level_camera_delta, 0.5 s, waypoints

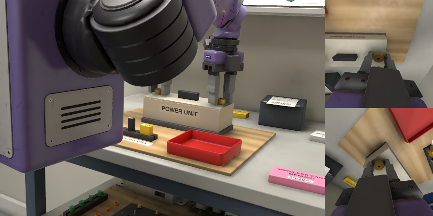R 159 190 940, 0 100 0, -86 0 -52, 37. L 0 190 1035, 0 100 0, -75 0 66, 37. Base. Camera 288, 1 23 97, 100 -5 0

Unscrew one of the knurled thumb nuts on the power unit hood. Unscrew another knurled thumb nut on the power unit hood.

R500500500500418500484 L500501500500418500481 B500500500
